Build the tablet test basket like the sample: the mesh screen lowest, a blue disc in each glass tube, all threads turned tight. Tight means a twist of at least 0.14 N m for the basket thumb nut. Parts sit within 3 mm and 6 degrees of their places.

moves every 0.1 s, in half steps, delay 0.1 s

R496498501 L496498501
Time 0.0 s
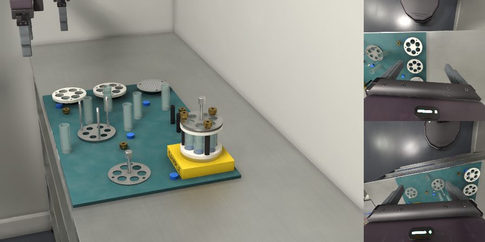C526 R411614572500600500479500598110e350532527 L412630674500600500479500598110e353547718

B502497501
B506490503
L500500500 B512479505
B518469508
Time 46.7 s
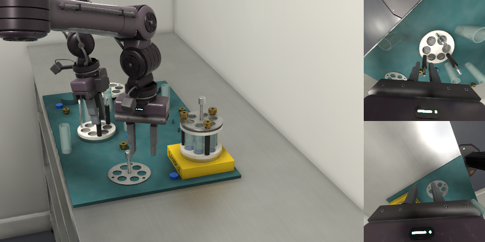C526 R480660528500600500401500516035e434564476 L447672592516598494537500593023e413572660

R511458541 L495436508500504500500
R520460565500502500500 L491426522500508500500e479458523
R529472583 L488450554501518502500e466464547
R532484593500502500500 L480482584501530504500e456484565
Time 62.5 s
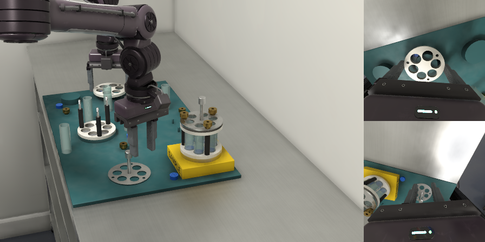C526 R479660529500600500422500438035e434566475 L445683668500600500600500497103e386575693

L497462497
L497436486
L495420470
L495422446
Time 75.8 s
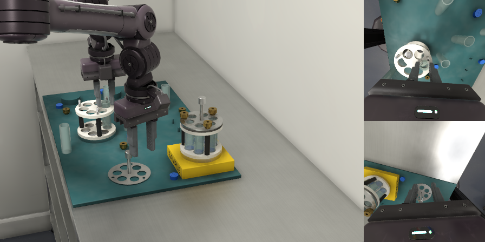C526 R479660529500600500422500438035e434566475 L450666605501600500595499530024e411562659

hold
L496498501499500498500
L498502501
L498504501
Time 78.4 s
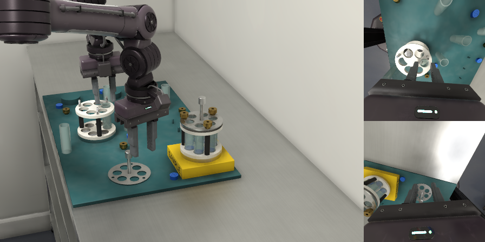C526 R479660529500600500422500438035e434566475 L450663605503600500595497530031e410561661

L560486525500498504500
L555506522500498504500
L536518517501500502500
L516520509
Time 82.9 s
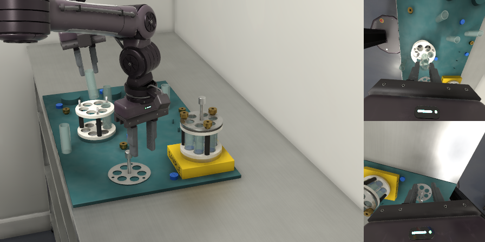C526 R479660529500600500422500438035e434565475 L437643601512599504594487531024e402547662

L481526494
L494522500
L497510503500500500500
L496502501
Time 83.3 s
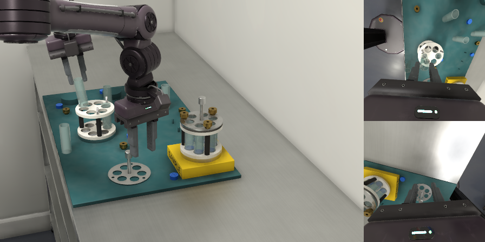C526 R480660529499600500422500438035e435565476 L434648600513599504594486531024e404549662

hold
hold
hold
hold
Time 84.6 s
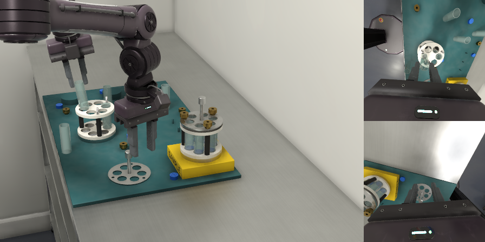C526 R479660529500600500422500438035e434565475 L434649600512599504594487531024e404550661

L494502502
L494502500499500503500
L501504502495500510500
L508504505494500517500
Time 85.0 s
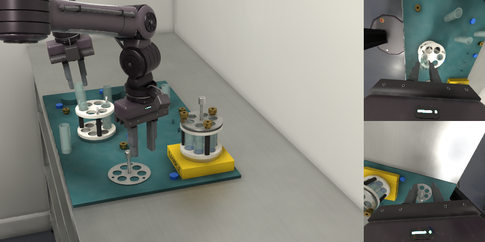C526 R479660529500600500422500438035e434565475 L434650600509600503595491531024e405551662

L507502506495500515500
hold
L497498503
hold
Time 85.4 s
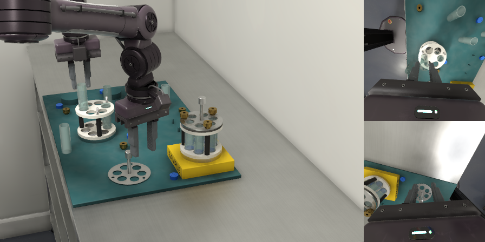C526 R480660529499600500422500438035e434565475 L435651600502600501595498531024e405553663

hold
hold
L501508502501500504500
L500518500500500504500
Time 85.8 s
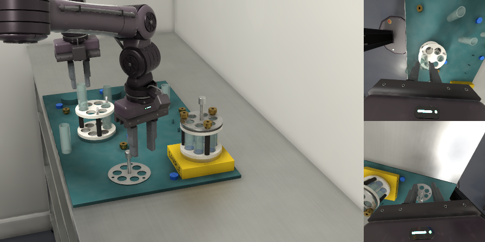C526 R479660529500600500422500438035e434565475 L435651600501600501595498531024e406553662

L500530500499500503500
L498538501e514520491
L496540501e513518489
L496538501
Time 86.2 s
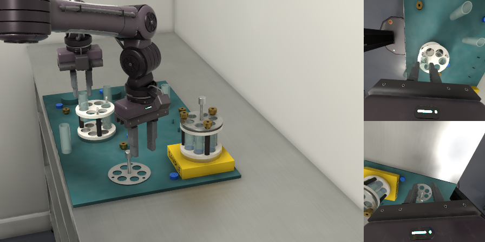C526 R479660529500600500422500438035e434565475 L436659600500600501595500531024e408557661

L498530501
L498522501
L498514501
L496510501
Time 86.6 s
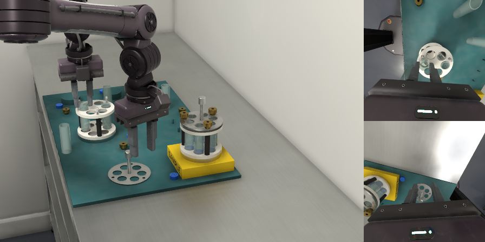C526 R479660529500600500422500438035e434565475 L436665600500600501595500531024e410560660

L496508501
L496506501
hold
hold
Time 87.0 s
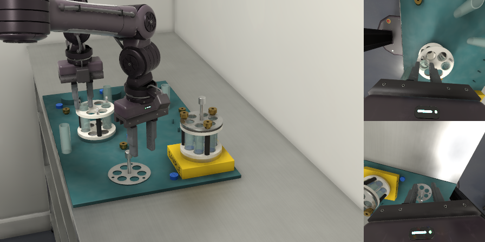C526 R479660529500600500422500438035e434565475 L436665600501600501595499531024e410561660

L496502501501500502500
L496498501
L496498501501500504500
hold
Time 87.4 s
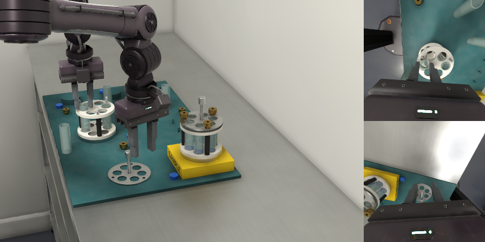C526 R480660529499600500422500438035e435565476 L436665600499600501595500531024e410561660

L496502501
L497504503
L499504503
hold
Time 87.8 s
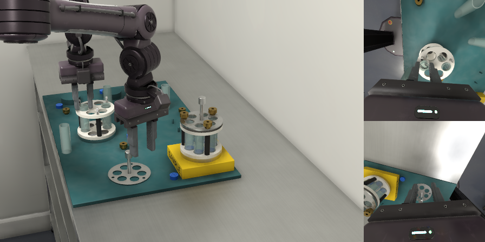C526 R479660529500600500422500438035e434565475 L436666600498600501595501531024e410561659

hold
L496498501
L496498501500500500510
L496498501500500500507
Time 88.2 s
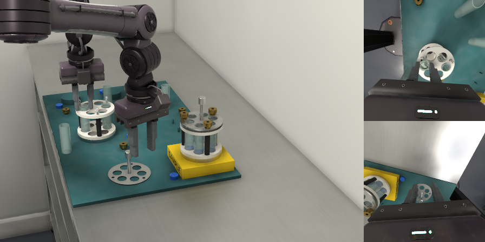C526 R479660529500600500422500438035e434565475 L436666600498600501595501531024e410561659

hold
hold
hold
hold
L498496501500500500507
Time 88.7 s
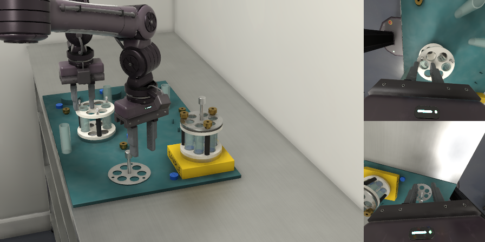C526 R479660529500600500422500438035e434565475 L436666600498600501595501531031e410561659

L497484497500498500500
L492474490500494500500
L482480468499484498500
L471490445499474498500e514504469
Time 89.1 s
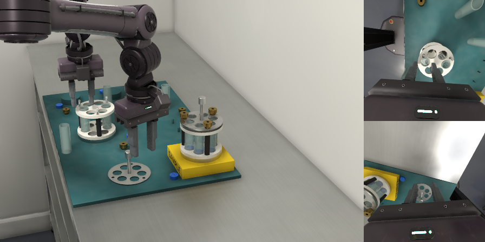C526 R479660529500600500422500438035e434565475 L435663598498600501594501534038e410560659

L467498433499470498500e519510459
L469500433499470498500e519514454
L473500444499474498500e516512462
L478502457497480499500
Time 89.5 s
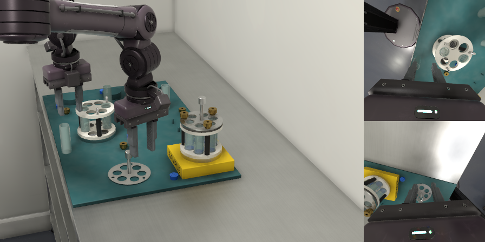C526 R479660528500600500422500438035e434565475 L428662583500600501583500556038e414563649

L484508474497486499500
L491510488499492498500
L494506496
hold
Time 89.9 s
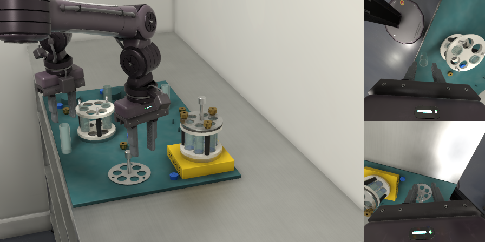C526 R479660529500600500422500438035e435565476 L426664579500600500579500562038e416564646

hold
hold
L498508501
L497518499
L496522500
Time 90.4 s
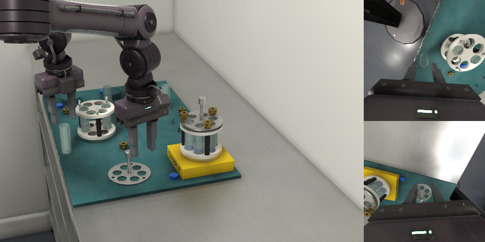C526 R479660529500600500422500438035e434565476 L426665578500600500579500561038e416565645

L496522501
L497516503
L496508501
L498502501
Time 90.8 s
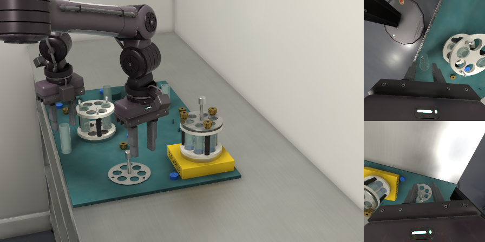C526 R479660529500600500422500438035e434565475 L426670578500600500579500561038e417568644

hold
hold
L496498501500500500477
hold
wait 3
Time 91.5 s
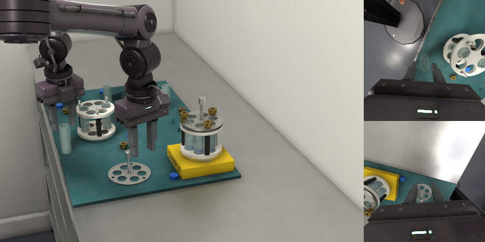C526 R479660529500600500422500438035e434565475 L426670578500600500579500561038e417568644

hold
L499498503
L499488503
L498478501
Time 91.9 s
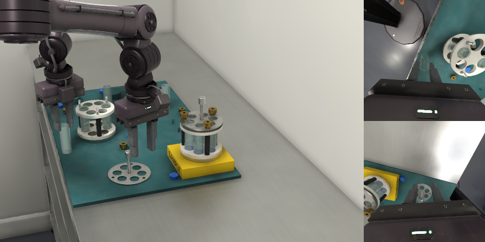C526 R479660529500600500422500438035e434565475 L426670578500600500579500561024e417568645

L496482501
hold
hold
hold
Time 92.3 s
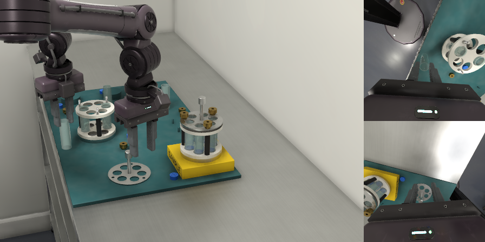C526 R479660529500600500422500438035e434565475 L426667578500600500579500561024e416567645

L498482501
L499458503500498500500
L503432514498492501500e484462521
L510420528499484503500e473442531
